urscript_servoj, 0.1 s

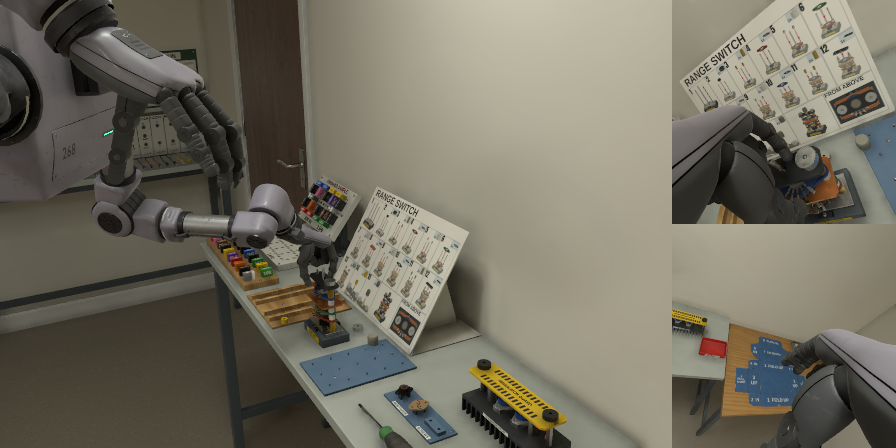R joints 33 99 135 -87 81 -135, 325 -310 599, 0 0 -100, 100 0 0, 96, tips 15 -12 123, 26 105 124, 5 106 125, -16 106 122, -40 102 103. L joints -23 20 113 -15 -68 62, 341 430 153, 2 1 -100, -68 -74 -2, 26, tips 15 -18 124, 23 -75 125, 5 -43 74, -11 -40 66, -27 -38 59. Torso joints 768. Base. Camera 552 -889 752, -12 94 -33, 99 11 -4
servoj([0.5710, 1.7240, 2.3503, -1.5142, 1.4099, -2.3609]) # right
rq_move(0) # right
set_thumb([0.015, -0.012, 0.123]) # right
set_index([0.026, 0.105, 0.124]) # right
set_middle([0.005, 0.106, 0.125]) # right
set_ring([-0.016, 0.106, 0.122]) # right
set_little([-0.040, 0.102, 0.103]) # right
servoj([-0.3994, 0.3512, 1.9757, -0.2533, -1.1941, 1.0801]) # left
rq_move(186) # left
set_thumb([0.015, -0.018, 0.124]) # left
set_index([0.023, -0.075, 0.125]) # left
set_middle([0.005, -0.043, 0.074]) # left
set_ring([-0.011, -0.040, 0.066]) # left
set_little([-0.027, -0.038, 0.059]) # left
set_torso([0.768])
set_base([0.000, 0.000, 0.0000])

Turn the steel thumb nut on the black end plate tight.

servoj([0.5724, 1.7221, 2.3495, -1.5147, 1.4126, -2.3621]) # right
servoj([-0.3907, 0.3282, 1.9764, -0.2671, -1.1998, 1.0653]) # left
rq_move(185) # left
set_thumb([0.015, -0.019, 0.124]) # left
